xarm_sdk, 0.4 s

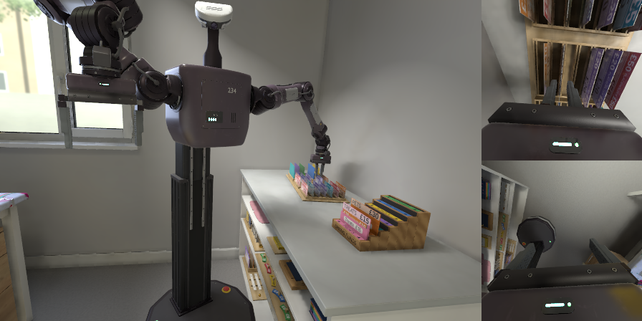R 318 -382 1135, 0 0 -100, 0 -100 0, 110. L 13 773 861, 0 0 -100, -60 -80 0, 20. Base. Camera 856 -441 1198, -79 58 -19, 59 81 4
right.set_servo_cartesian([318.3, -381.6, 1134.8, 180.0, 0.2, 0.0])
right.set_gripper_position(850)
left.set_servo_cartesian([12.8, 772.9, 861.2, 179.9, 0.0, -37.0])
left.set_gripper_position(155)
base.move(0.0, 0.0, 0.0)

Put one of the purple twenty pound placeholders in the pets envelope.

right.set_servo_cartesian([318.3, -382.1, 1134.7, 180.0, 0.2, 0.0])
left.set_servo_cartesian([13.5, 772.7, 861.2, 179.8, 0.0, -37.0])
left.set_gripper_position(0)
